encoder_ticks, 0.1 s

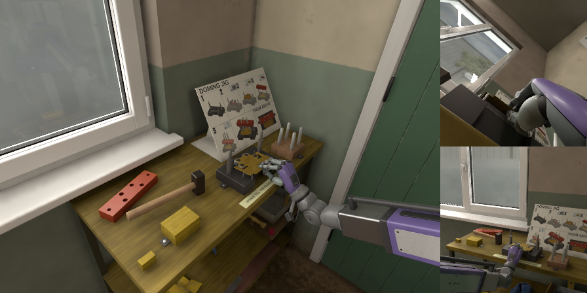R joints 33 60 97 -9 60 9, 672 -344 820, 91 -40 -14, 13 -5 99, 0, tips 15 42 121, 24 52 120, 7 52 122, -8 29 64, -17 31 57. Torso joints 525. Base. Camera 601 389 1367, 25 -80 -55, -95 -31 3
2422,2732,97,1943,2726,2150,0,15,42,121,24,52,120,7,52,122,-8,29,64,-17,31,57,525,0,0,2048

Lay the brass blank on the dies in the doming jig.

2422,2726,100,1942,2731,2150,0,21,77,98,18,34,111,4,33,110,-8,29,63,-16,31,57,525,0,0,2048
